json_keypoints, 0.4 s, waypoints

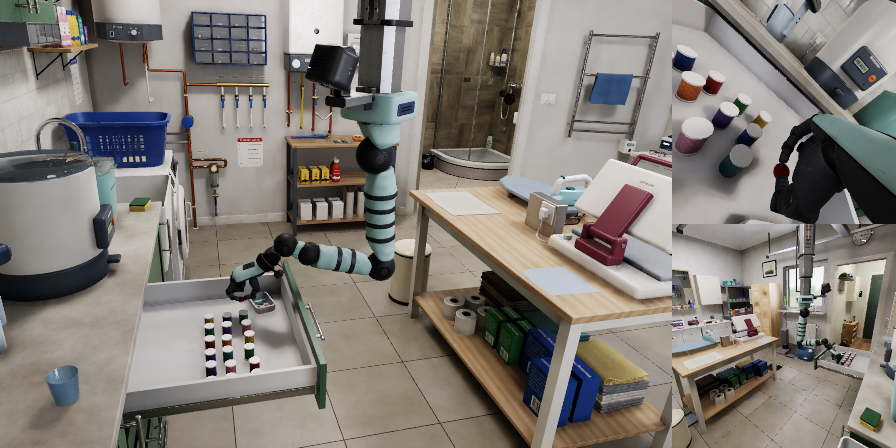R 285 -303 55, 6 -19 -98, 71 -68 17, 7, tips 15 29 109, 22 58 110, 5 44 67, -12 42 60, -27 39 54. Base. Camera 1293 689 872, -79 -50 -37, -55 84 4
{"arm": {"points": [278.1, -280.3, 172.6, 275.7, -293.3, 52.6, 294.9, -311.8, 57.2], "thumb": [15.4, 28.8, 108.7], "index": [21.8, 57.9, 110.4], "middle": [5.0, 43.7, 67.2], "ring": [-11.6, 41.7, 60.2], "little": [-27.4, 38.8, 54.2]}, "base": [0.0, 0.0, 0.000]}

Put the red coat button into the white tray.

{"arm": {"points": [228.0, -245.5, 157.5, 222.2, -263.3, 38.6, 238.0, -275.3, 41.3], "thumb": [16.3, 33.0, 107.4], "index": [21.8, 54.1, 108.5], "middle": [5.0, 43.7, 67.3], "ring": [-11.6, 41.7, 60.3]}, "base": [-0.1, 0.5, 0.000]}
